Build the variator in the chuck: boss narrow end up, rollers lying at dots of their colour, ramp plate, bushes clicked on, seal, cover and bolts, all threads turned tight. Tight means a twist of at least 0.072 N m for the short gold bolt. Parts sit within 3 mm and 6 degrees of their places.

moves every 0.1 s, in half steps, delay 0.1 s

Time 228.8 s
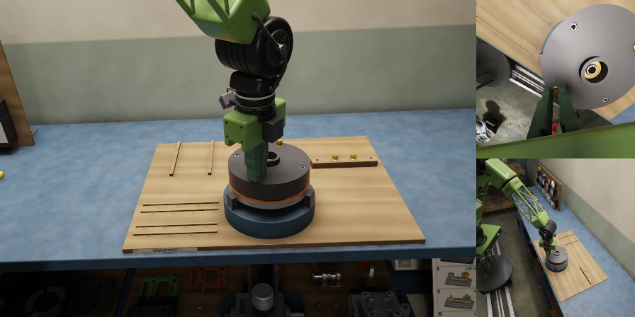C531 R503606406500600500574500567012e447462346

R500500500500584500500
R500500500500584500500
R500500500500582500500
R500500500500582500500
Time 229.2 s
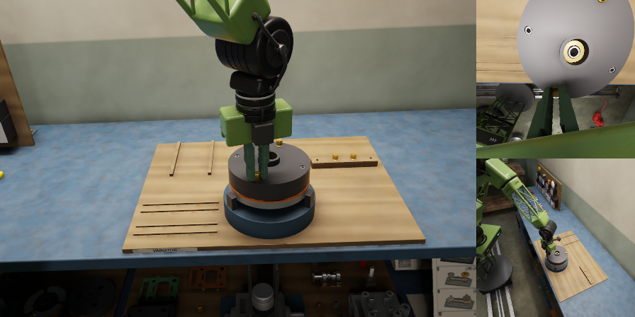C531 R503606406500600500598500519012e447462346

R500500500500582500500
R500500500500582500500
R500500500500582500500
R500500500500584500500
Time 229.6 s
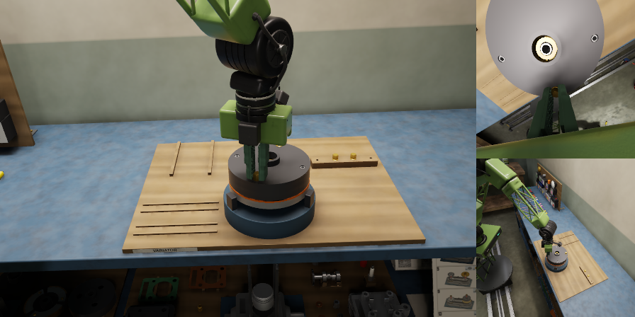C531 R503606406500600500591500460011e447462346

R500500500500584500500
R500500500500582500500
R500500500500582500500
R500500500500582500500
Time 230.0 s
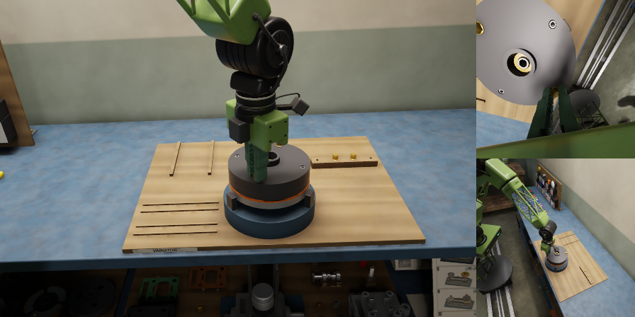C531 R503606406500600500551500414011e447462346

R500500500500582500500
R500500500500582500500
R500500500500584500500
R500500500500584500500
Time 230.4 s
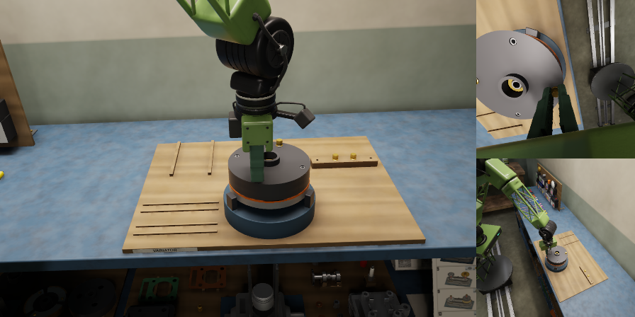C531 R503606406500600500484500401011e447462346

R500500500500582500500
R500500500500582500500
R500500500500582500500
R500500500500582500500
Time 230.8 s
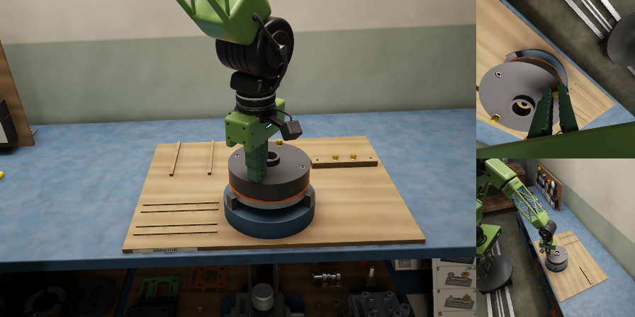C531 R503606406500600500436500423011e447462346

R500500500500582500500
R500500500500584500500
R500500500500584500500
R500500500500582500500
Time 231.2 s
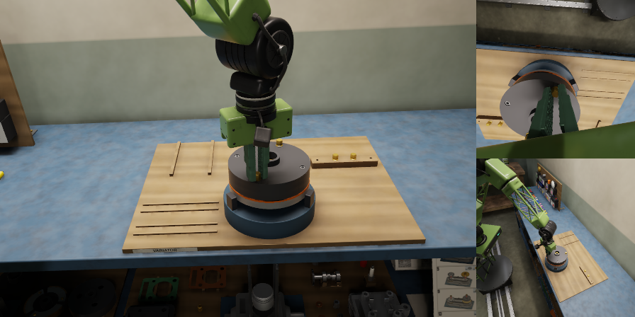C531 R503606406500600500403500475011e447461345

R500500500500582500500
R500500500500572500500
R500500500500560500508
R500500500500540500500
